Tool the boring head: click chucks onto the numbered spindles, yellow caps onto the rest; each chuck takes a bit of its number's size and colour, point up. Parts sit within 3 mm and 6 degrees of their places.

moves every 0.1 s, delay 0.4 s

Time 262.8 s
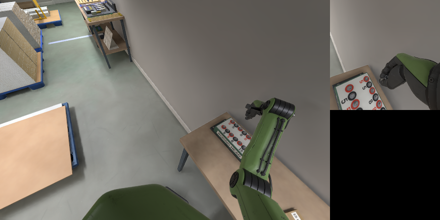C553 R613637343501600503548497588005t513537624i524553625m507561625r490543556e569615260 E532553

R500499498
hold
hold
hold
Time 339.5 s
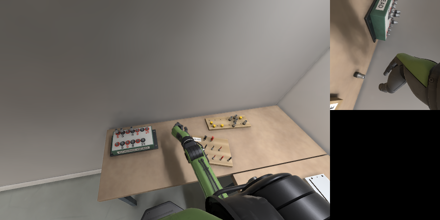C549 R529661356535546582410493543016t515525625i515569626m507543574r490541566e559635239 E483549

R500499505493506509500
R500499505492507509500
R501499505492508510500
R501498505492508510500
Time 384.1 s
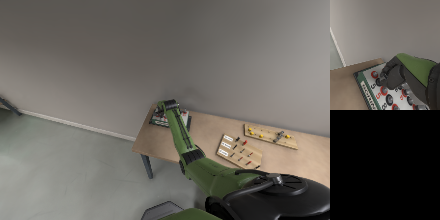C549 R498664386498600509472491596006t515537624i525557625m507559625r489544555e531624291 E483549

R502527499t503523490i497488495m499487494r500499501
R502528501t504529487i496485494m499484493
R502528501t505530486
hold
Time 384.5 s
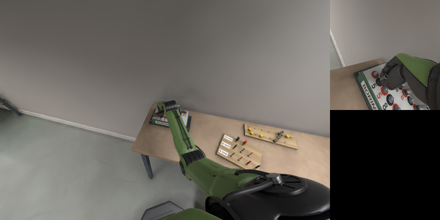C549 R498664387498599510472490595005t514538623i525557625m506559625r489544555e531624291 E483549

Ri497486494r500501500
hold
R503526501
R502519503
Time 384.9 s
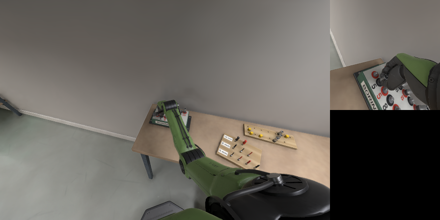C549 R498665388498600510472490596005t514537623i524556625m506558625r489543556e530623293 E483549

R501510506
R501501508
R500494509
R500493509
R500493508
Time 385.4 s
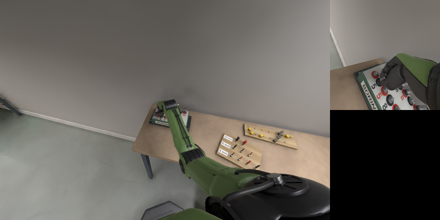C549 R498664387499600507472493596005t514537624i525555625m506558625r489544556e530623292 E483549

hold
hold
Rt502518494i498494498m500494497
Rt500501500i500501500m500501500
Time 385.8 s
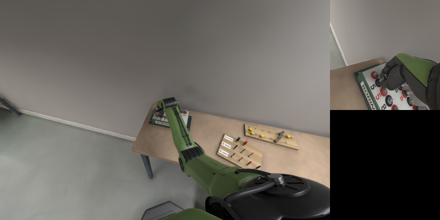C549 R498663386499600505472495596005t515535624i524554624m506556625r489544556e530622292 E483549

Rt500499500i500502500m500502500
Rt500499499i500503499m500504500
Rt499500499i500504500m500505501
Rt499501498i500506500m500505500r500499502
Rt499503498i500506501m500504500r500499505
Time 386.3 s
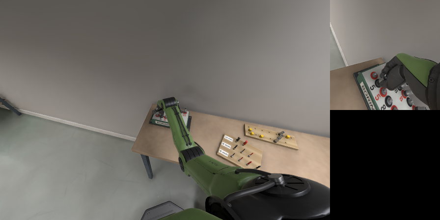C549 R498663387499600506472494596013t515528626i524555624m506556624r489544556e530622292 E483549

Rt500504498m500503500
R500496501t500505499r500499505
R500490501t500506499r501499504
R503483500500501500500t500507499r501498504
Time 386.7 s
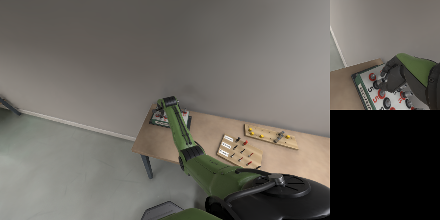C549 R498662387499600506472494596021t515526624i524562625m506562624r489542559e530621293 E483549

R508477500500503500500t501507499r501499503
R520481499500506500500t501503500r500499502
R535490499500510500500t500499501
R547498498499514500500t500497501
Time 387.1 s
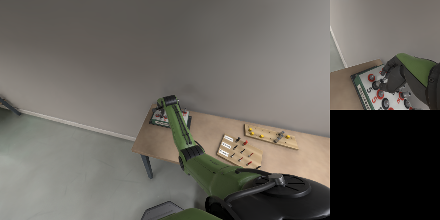C549 R499657388499600506473494596017t515531624i524563625m506563625r490541565e530621293 E483549

R552500498499515500500
R553500499500516500500t500499500
R553500499500517500500
R553500498499517500500
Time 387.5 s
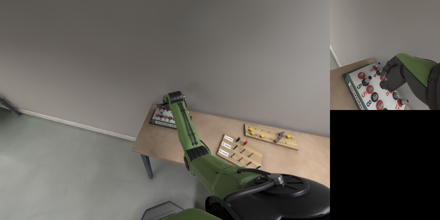C549 R515653387500600506489494599017t515531624i524563625m506563625r490540566e538623292 E483549

R553500498499518500500
R553500499499518500500
R552500499499518500500
R551500499499518500500
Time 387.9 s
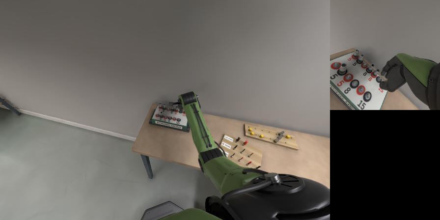C549 R538653386501600505514495599018t515530624i524563625m506563625r490540566e553623291 E483549

R550500498499518500500
R549499498500518500500
R547499499500518500500
R540499499500516500500
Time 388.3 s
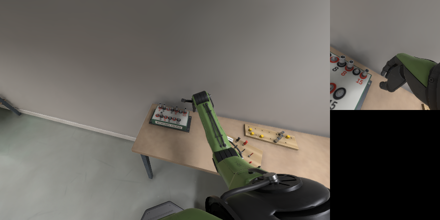C549 R559653386502600503540496591018t515530624i524563625m506563625r490540566e565620290 E483549

R530499499500512500500
R518499499500507500500
R508499499500503500500
hold
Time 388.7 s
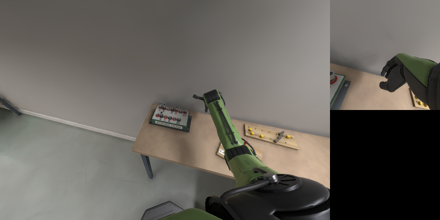C549 R576653386502600503560497580018t515530624i524563625m506563625r490540566e574616291 E483549

hold
hold
B498500495
B493500481
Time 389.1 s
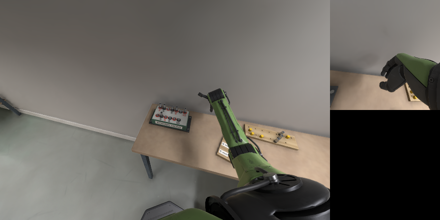C549 R581653385502600503565497576018t515530624i524563625m506563625r490540566e576615292 E483549

B486500462
R502499497500500500500 B481501447
B479501441
B482501448
B487501463
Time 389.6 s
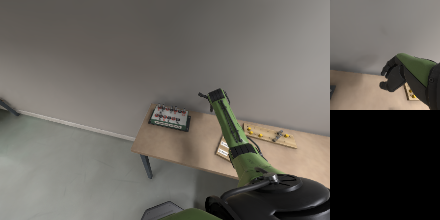C549 R581653385502600502565497576018t515530624i524563625m506563625r490540566e577615290 E483549

B495500482
R497501503 B506500490
B518500481
B529499464
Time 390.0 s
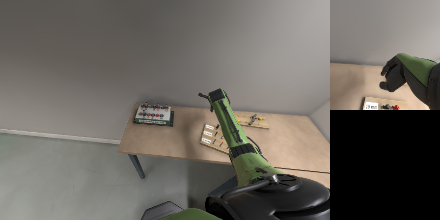C549 R581653386502600503565497576018t515530624i524563625m506563625r490540566e576615291 E483549

B539499450
R502501501 B548498440
B553497432
B554497429
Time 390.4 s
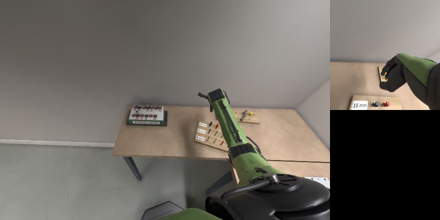C549 R581653385502600503565497576018t515530624i524563625m506563625r490540566e577615293 E483549

R501501500 B552497432
R501500499 B547498438
B539498448
B529499461
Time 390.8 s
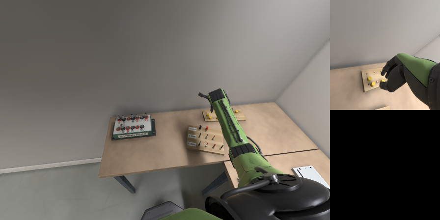C549 R581653385502600503565497576018t515530624i524563625m506563625r490540566e577615293 E483549

R499498498 B518499476
R499498498
R499498498
hold
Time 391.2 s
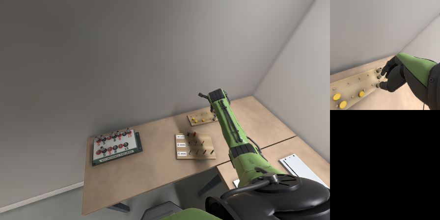C549 R581653385502600502565497576018t515530624i524563625m506563625r490540566e576615291 E483549

hold
hold
R501508501500499500500
R502515500
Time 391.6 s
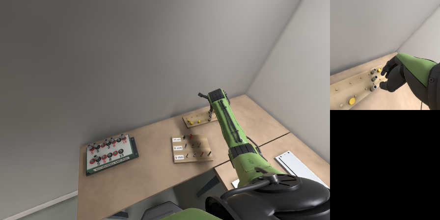C549 R581653385502600503565497576018t515530624i524563625m506563625r490540566e576615292 E483549

R503528498500497500500
R504537499500495500500
R503539499500494500500
R501533500500494500500
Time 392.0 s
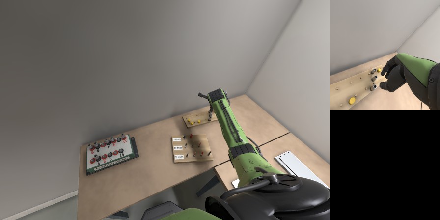C549 R581655385502600503564497576018t515530624i524563625m506563625r490540566e576616291 E483549

R500524500500495500500
R500515500500497500500
R500507499
hold
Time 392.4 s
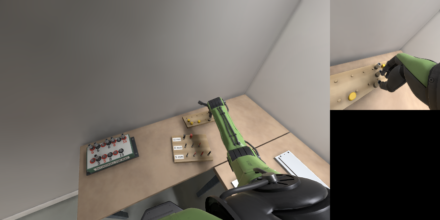C549 R582672385502600502558497581018t515530624i524563625m506563625r490540566e573618289 E483549

hold
hold
Rt500505500i499497501m500496501
hold
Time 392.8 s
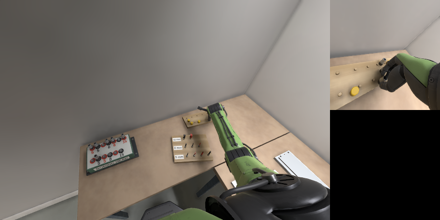C549 R582676385502600502556497583018t515530624i524563625m506563625r490540566e573618289 E483549

Rt500505500i500495500m500496500
Rt500505500i500494500m500494500
Rt500499500i500494500m500499500
Rt500504499i499498499m500498499
Rt501511496i499496497m500497497r500500498
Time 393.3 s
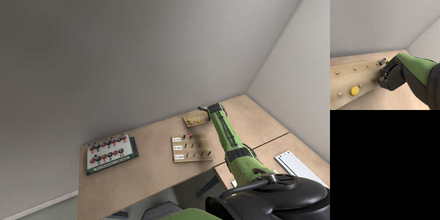C549 R582676385502600502556497583010t515534625i524559626m506560626r490540566e573618289 E483549

Rt502518494i499495497m500494496r500500497
R500497500t502513496i499495498m500495498
R500492500500501500500m500494497r500500497
R500483500501503500500i498494498m500493497r500500497
